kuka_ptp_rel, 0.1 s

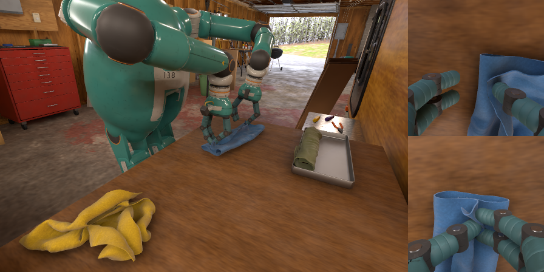R joints 81 43 -83 114 77 -79 -91, 354 -71 837, -2 0 -100, -100 1 2, 0, tips 0 -4 142, 12 7 145, -12 6 145. L joints 80 57 -85 114 -91 76 72, 351 161 840, -17 0 -99, 99 -1 -17, 34, tips 0 26 146, 12 -25 147, -12 -25 147. Torso joints 482. Base. Camera 653 -637 1138, -47 78 -41, 85 53 3

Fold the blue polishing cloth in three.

R: PTP_REL {A1 -0.15, A2 0.09, A3 0.19, A4 -0.13, A5 0.95, A6 -0.04, A7 -0.44}
R: GRIP(2.8)
R: SET_thumb({thumb_x 0.0, thumb_y -9.1, thumb_z 3.6})
R: SET_index({index_x 0.0, index_y 7.6, index_z 2.6})
R: SET_middle({middle_x 0.0, middle_y 7.6, middle_z 2.6})
L: GRIP(34.1)
